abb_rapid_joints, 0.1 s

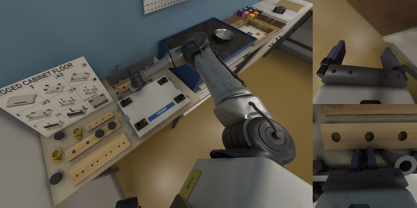R joints 91 44 -123 93 -128 51 76, 615 -316 866, 48 -15 -86, -12 -99 10, 17. L joints 24 -10 138 46 6 10 139, 79 361 393, -31 43 -84, 93 31 -19, 94. Torso joints 342. Base. Head -51 62. Camera 201 -50 1472, 30 -37 -88, -78 -63 0
T_ROB_R: MoveAbsJ [90.9,44.4,-122.7,93.2,-127.8,50.8,75.9], vmax, fine, tool0;
T_ROB_R: g_MoveTo 17.0;
T_ROB_L: MoveAbsJ [23.6,-9.9,137.9,45.7,5.6,10.0,139.5], vmax, fine, tool0;
T_ROB_L: g_MoveTo 94.0;
Set_torso [342.0];
Set_base [0.0,0.0,0.0];
Set_head [-51.2,61.9];

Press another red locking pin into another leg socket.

T_ROB_R: MoveAbsJ [90.7,44.8,-122.6,93.4,-128.0,49.8,75.7], vmax, fine, tool0;
T_ROB_R: g_MoveTo 14.0;
T_ROB_L: MoveAbsJ [23.6,-10.0,138.0,45.9,5.6,9.9,139.5], vmax, fine, tool0;
Set_head [-51.1,61.9];
